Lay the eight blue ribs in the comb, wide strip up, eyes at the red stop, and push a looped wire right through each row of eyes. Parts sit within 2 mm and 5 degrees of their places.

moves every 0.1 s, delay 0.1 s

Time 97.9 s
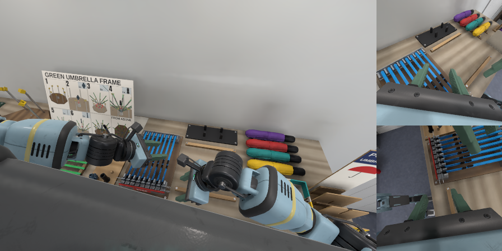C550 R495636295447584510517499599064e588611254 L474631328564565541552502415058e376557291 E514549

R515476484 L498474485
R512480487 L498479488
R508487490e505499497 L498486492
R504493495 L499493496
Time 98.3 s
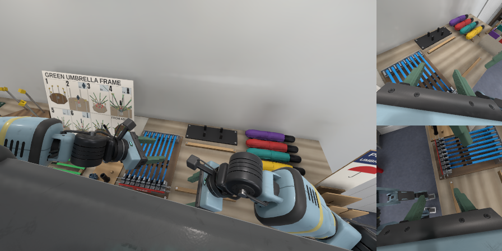C550 R501626289447584510517499599070e594609253 L474621322564565541552502415070e371552286 E514549

L500498499
hold
hold
hold
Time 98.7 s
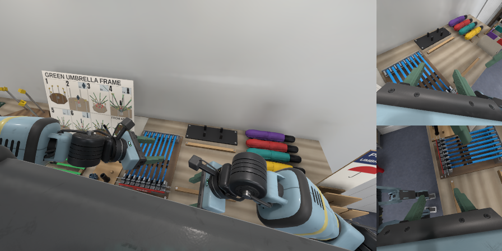C550 R501625288447584510517499599070e595609252 L474620321565565541552502415070e370551285 E514549

hold
hold
hold
hold
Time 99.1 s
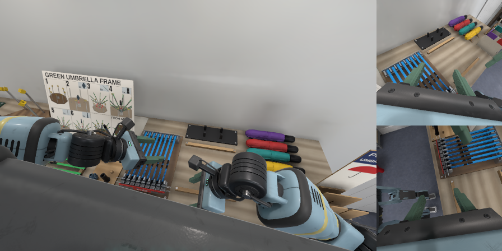C550 R501625288447584510517499599070e595609252 L474620322565565541552502415070e370551285 E514549

hold
hold
hold
hold
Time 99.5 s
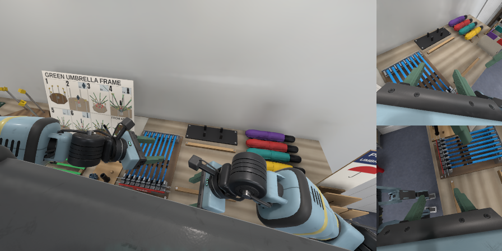C550 R501625288447584510517499599070e595609252 L474620322565565541552502415070e370551285 E514549

done
